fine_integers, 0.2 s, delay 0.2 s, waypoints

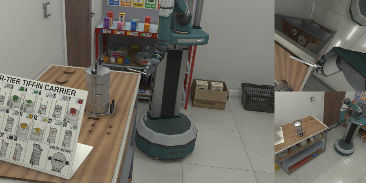R 411 -368 910, 76 -65 0, -8 -9 -99, 0, tips 15 39 125, 22 53 126, 5 55 125. Base. Camera 2043 -869 1620, -86 24 -45, 24 97 6
41102,-36845,91019,-9095,16909,-17791,10,1525,3900,12454,2186,5317,12591,471,5502,12492,0,0,0

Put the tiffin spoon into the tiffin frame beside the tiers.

41102,-36794,92699,-9231,16925,-17876,0,1638,5241,11999,2009,4289,12195,481,5081,12286,1,0,-11
